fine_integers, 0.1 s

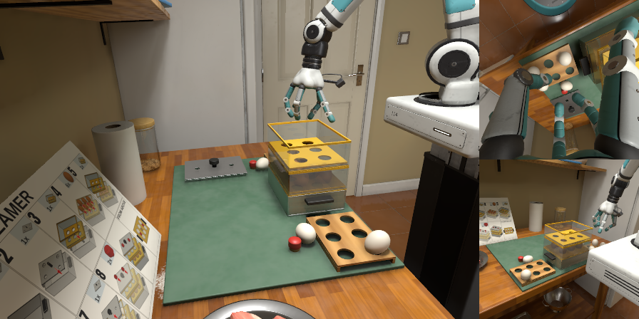R 394 -202 195, 18 4 -98, 96 19 18, 48, tips 0 -32 147, 110 -36 132, 19 26 147, -19 26 147, -111 -36 131. Base. Camera 751 756 459, -14 -91 -38, -99 16 -4
39408,-20158,19455,19138,23361,2201,4840,0,-3214,14661,10971,-3566,13202,1881,2622,14688,-1886,2609,14652,-11107,-3603,13087,0,0,0

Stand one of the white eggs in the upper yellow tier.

39374,-23458,16699,18327,23559,2298,4916,0,-3267,14675,11315,-3656,12851,1878,2616,14648,-1883,2624,14648,-11301,-3631,12902,-20,-26,0
